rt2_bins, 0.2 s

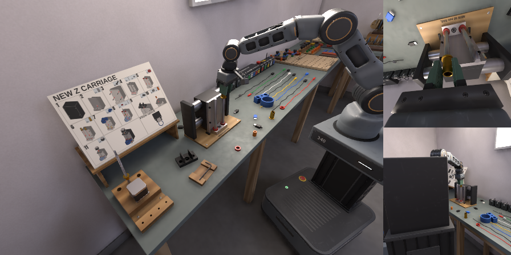R 465 -392 237, 5 -14 -99, 94 34 0, 22. Base. Camera 921 276 637, -29 -74 -61, -90 42 -8

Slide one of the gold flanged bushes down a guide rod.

0 129 128 118 114 122 128 202 128 128 128
